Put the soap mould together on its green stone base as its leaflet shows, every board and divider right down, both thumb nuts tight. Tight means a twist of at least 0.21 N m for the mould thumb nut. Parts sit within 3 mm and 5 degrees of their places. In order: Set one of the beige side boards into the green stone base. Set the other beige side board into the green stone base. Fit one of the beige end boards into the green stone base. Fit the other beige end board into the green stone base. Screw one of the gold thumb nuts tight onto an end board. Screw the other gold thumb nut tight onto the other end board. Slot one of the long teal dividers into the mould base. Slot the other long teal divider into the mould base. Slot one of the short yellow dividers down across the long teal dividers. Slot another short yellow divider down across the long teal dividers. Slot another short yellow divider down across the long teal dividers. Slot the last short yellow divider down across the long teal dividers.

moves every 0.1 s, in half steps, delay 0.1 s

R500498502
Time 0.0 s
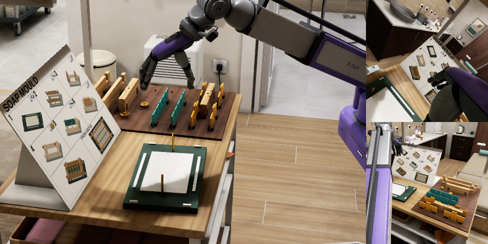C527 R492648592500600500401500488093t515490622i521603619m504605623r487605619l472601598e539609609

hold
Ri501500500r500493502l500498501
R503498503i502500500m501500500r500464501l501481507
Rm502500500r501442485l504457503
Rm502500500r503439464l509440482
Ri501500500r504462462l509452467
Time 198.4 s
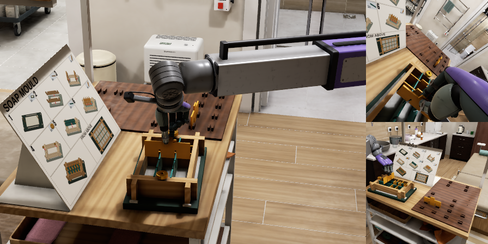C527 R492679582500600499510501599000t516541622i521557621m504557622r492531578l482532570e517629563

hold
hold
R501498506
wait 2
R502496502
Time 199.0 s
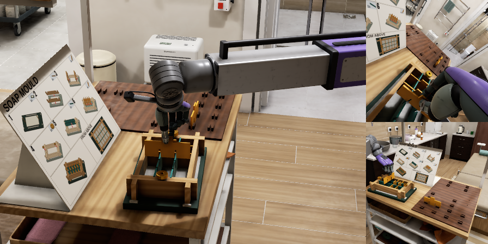C527 R492679582500600499510501599000t516541622i521557621m504557622r492531578l482532570e516629563

hold
hold
R501504504500496502500
R501510504501494504500
R501512504
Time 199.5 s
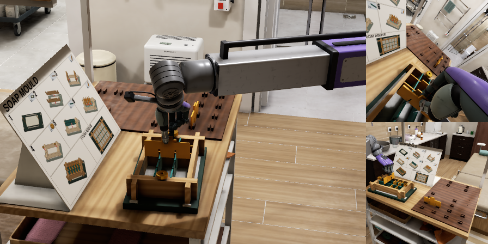C527 R492680582499600499508501600000t516541622i521557621m504557622r492531578l482532570e517630563

R502508502
R502506502
R502506502
hold
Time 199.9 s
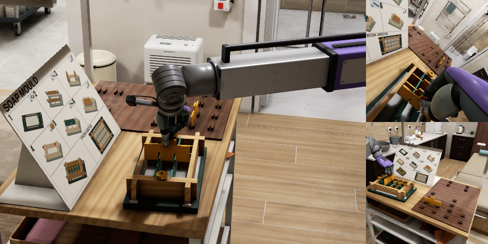C527 R492682582499600499508501600000t516541622i521557621m504557622r492531578l482532570e518632563

hold
hold
R503500503
R503502503500500498500
R503508503
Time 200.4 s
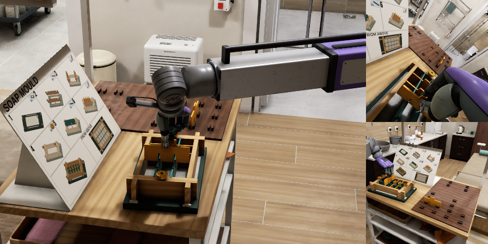C527 R492683582499600499508501600000t516541622i521557621m504557622r492531578l482532570e518632563

R500512502
R500516502
R502516502
R503514503
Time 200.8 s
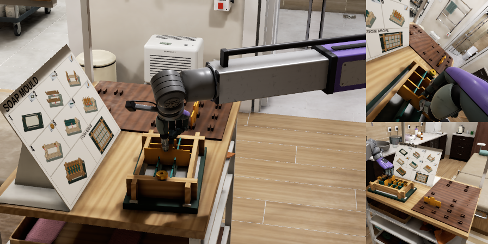C527 R492686582500600499508501600000t516541622i521557621m504557622r492531578l482532570e517635563

R502508502
R502506502
R502506502
hold
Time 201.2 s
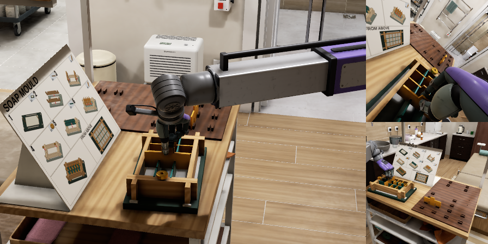C527 R492688582499600499508501600000t516541622i521557621m504557622r492531578l482532570e517637563

hold
hold
R502506502
R502514502
R502518502
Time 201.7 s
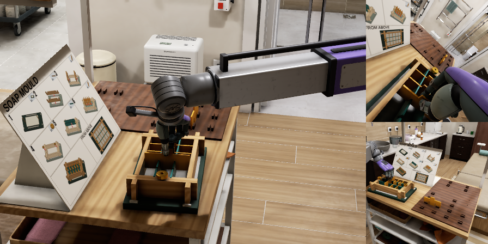C527 R492690582500600499508501600000t516541622i521557621m504557622r492531578l482532570e517638563

R500518502
R500514502
R500510502
R503504503
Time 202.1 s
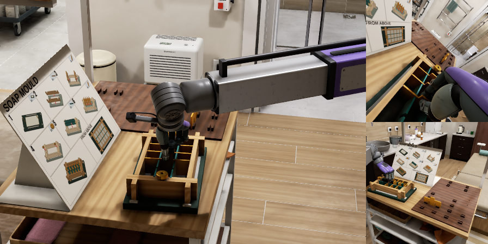C527 R491693582500600499508501600000t516541621i521557621m504557622r492531578l482532570e517641563

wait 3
Rt500505498i500497499m500498499
Rt500502500i500499500m500499500
Rt500499500i500501500m500501500
hold
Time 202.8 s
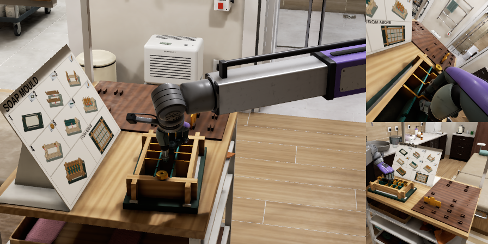C527 R492693583499600499508501600002t516541622i521558622m504557622r492531578l482532570e517641563

R502498502t500499500i500501500m500501500
R502492502t500499500i500501500m500501500
R502480502t500497500i500503500m500503500
R501468506t500496500i500504500m500504500
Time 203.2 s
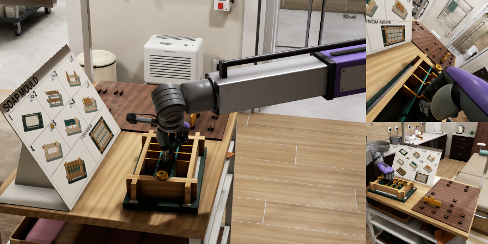C527 R492691583500600499508501600006t516538622i521560622m504560622r492531578l482532570e518640563

R507458521500490500500t500493500i501505501m501504501
R512456545500480500500t500494500i501504501
R521462577500462500500i502503501m502502501
R527470607500448500500
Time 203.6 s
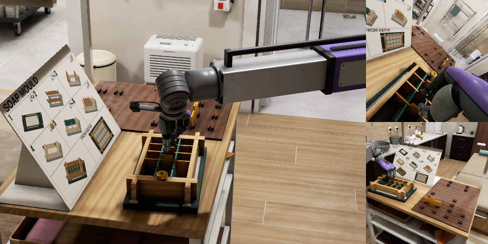C527 R493685590500600499496501600016t515532622i522565623m505563623r492531578l482532570e522634570

R533480626500438502500t500499500i501500500
R534488630500436502500i500499500
R534492630502434502500i500499500
R532496632502434502500
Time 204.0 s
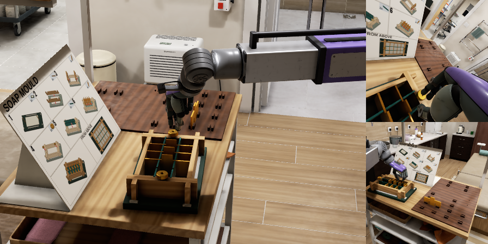C527 R499682616501600499451501587017t515532622i523564623m506564623r492531578l482532570e539632594

R532498632502434502500
R532500632500436502500
R534502632500436502500
R534504632500436502500
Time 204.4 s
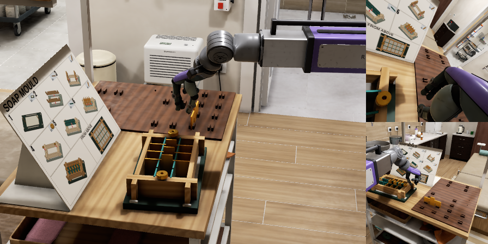C527 R504682638501600499423501563017t515532622i523564623m506564623r492531578l482532570e553632622

R532510628502436502500
R530516622502440502500
R526524601502450502500
R520528573500464502500
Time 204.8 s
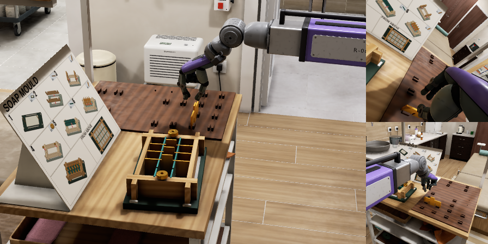C527 R510685660500600500404500529017t515532622i523564623m506564623r492531578l482532570e561635648

R511530543500478500500
R507528521
R504518507502496500500
hold
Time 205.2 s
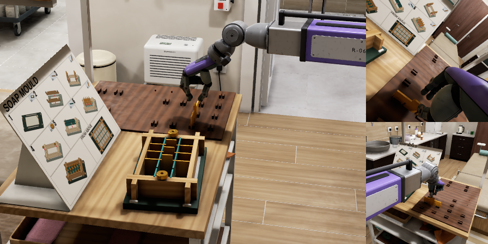C527 R511691666500600500402500519017t515532622i523564623m506564623r492531578l482532570e563639655

hold
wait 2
R500500498
R499500496
hold
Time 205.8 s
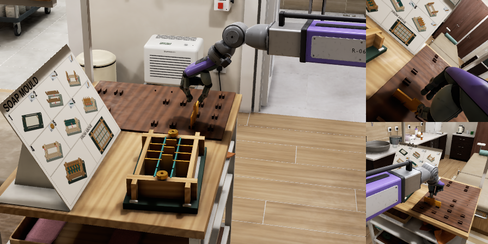C527 R511691666500600500402500519017t515532622i523564623m506564623r492531578l482532570e562639655

hold
hold
R502512502
R502524502
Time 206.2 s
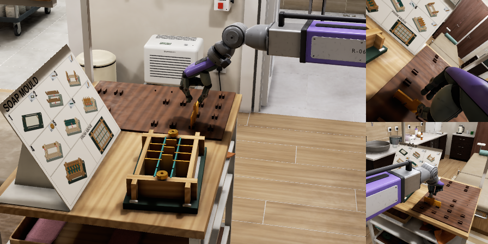C527 R511691666500600500402500519017t515532622i523564623m506564623r492531578l482532570e562640655

R502530502
R502524500
R502514500
hold
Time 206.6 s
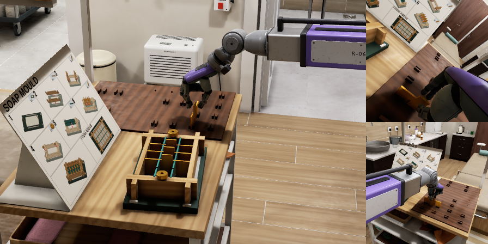C527 R511696666500600500402500519017t515532622i523564623m506564623r492531578l482532570e563644655

hold
hold
R500498500t500503501i499498500m499498500
Rt500505499i499496499m499497499
Rt500505499i499496499
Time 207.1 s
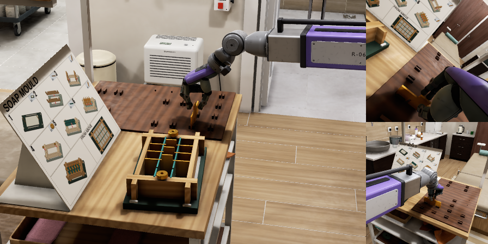C527 R511696666500600500402500519012t515535622i523561622m505561622r492531578l482532570e562644655

Rt501506499i499496499m499497499
Rt501505499i499496499
Rt501505500i499496499m499498500
Rt501505499i500496499m499498499
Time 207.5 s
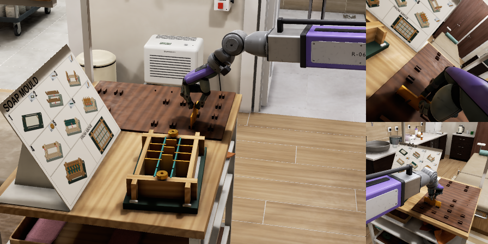C527 R511696666500600500402500519003t516540621i521557621m504559622r492531578l482532570e562644655

Rt501505499i500496499m500497499
Rt500506498
Rt500507498
Rt500508497m500498500
hold
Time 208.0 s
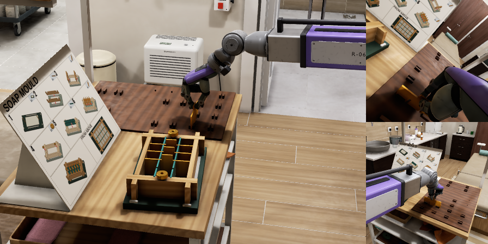C527 R511696666500600500402500519001t516542621i522557621m504558622r492531578l482532570e562644655

Rt500508497
R502492500t500509496
R502478500
R502456498500502500500
R498432492500504500500
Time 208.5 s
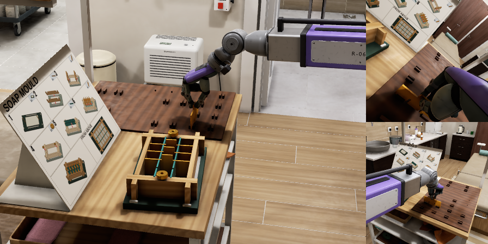C527 R511694666500600500402500519000t516543621i522558622m504558622r492531578l482532570e563641655

R494416471500514500500
R487410439498528500500
R480420406498542500500
R475438385500552500500
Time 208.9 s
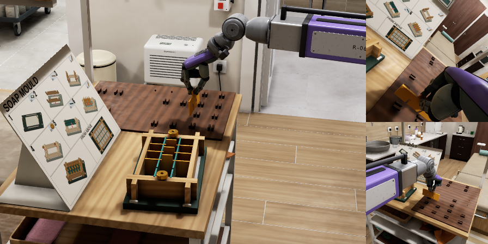C527 R510679658500600500405500531000t516543621i522558622m504558622r492531578l482532570e561628643

R473458375500556500500
R472472369500560500500
R472482367498560500500
R469490365498562500500
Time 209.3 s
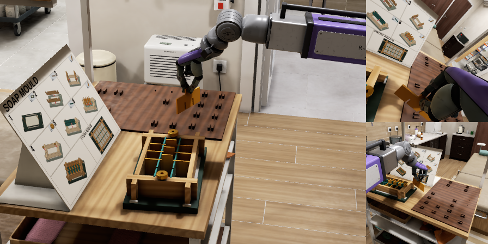C527 R505671635500600500423500563000t516543621i522558622m504558622r492531578l482532570e552623615

R469494365498562500500
R470498367498562498500
R472502369498562498500
R472504367498562498500
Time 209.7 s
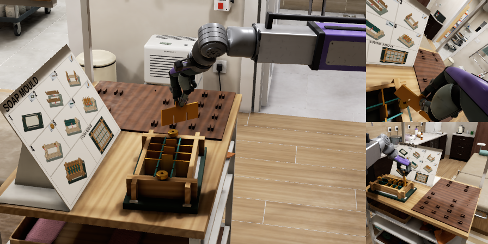C527 R499670609500600500454500589000t516543621i522558622m504558622r492531578l482532570e538622587

R472508367498560498500
R472510371498560498500
R473518385498554498500
R478524407498544498500
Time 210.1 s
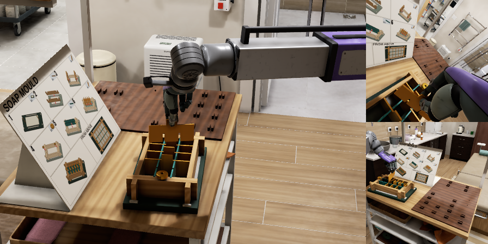C527 R494672584499600500492500600000t516543621i522558622m504558622r492531578l482532570e522623562

R487528437498530498500
R493530469498516498500
R498524490
hold
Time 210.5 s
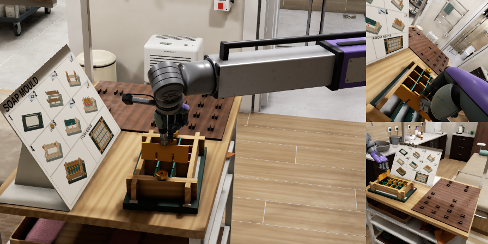C527 R491678572500600500510500599000t516543621i522558622m504558622r492531578l482532570e515628554

hold
R503498503
hold
hold
hold
